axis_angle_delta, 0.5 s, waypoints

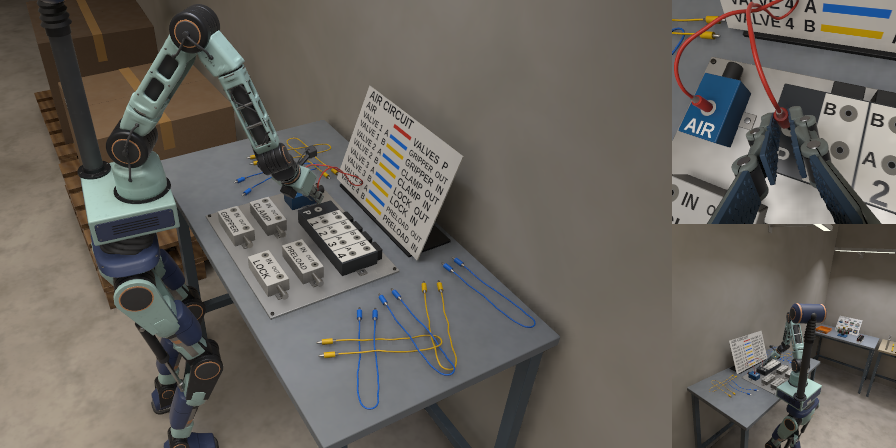R 483 -107 102, 51 38 -77, 59 -81 -1, 13. Base. Camera -38 -1526 1161, 30 73 -61, 93 -38 1

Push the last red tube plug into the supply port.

position: 0.2 0.0 -1.7; gripper: 0.0
